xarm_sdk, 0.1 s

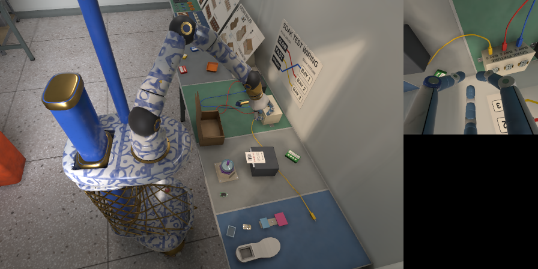R 579 194 952, 44 7 -90, 52 79 31, 25, tips 0 -21 146, 18 10 146, -18 10 146. Base. Camera 208 -568 1808, 6 60 -80, 100 -5 4
arm.set_servo_cartesian([578.9, 193.7, 951.8, 160.7, 18.2, 140.3])
arm.set_gripper_position(151)
arm.move_thumb(0.0, -20.9, 146.1)
arm.move_index(17.8, 10.0, 146.3)
arm.move_middle(-17.9, 10.0, 146.4)
base.move(0.0, 0.0, 0.0)

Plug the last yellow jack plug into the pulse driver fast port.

arm.set_servo_cartesian([594.3, 133.6, 949.9, 160.9, 18.2, 133.9])
arm.move_thumb(0.0, -21.0, 146.1)
arm.move_index(17.9, 9.6, 146.2)
arm.move_middle(-17.5, 9.9, 146.3)
